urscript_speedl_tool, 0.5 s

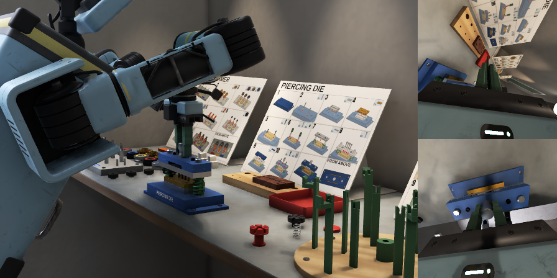R -61 260 1502, 1 100 0, 51 0 -86, 24. L -44 176 1678, 82 50 -29, 47 -87 -17, 4. Base. Camera 384, 0 15 99, 100 0 0

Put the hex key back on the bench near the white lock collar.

speedl(in_tool([-0.001, -0.001, 0.012, 0.00, 0.00, 0.00]), a=5) # right
rq_move(144) # right
speedl(in_tool([0.000, 0.000, 0.000, 0.00, 0.00, 0.00]), a=5) # left
rq_move(254) # left
set_base([0.000, 0.000, 0.000])
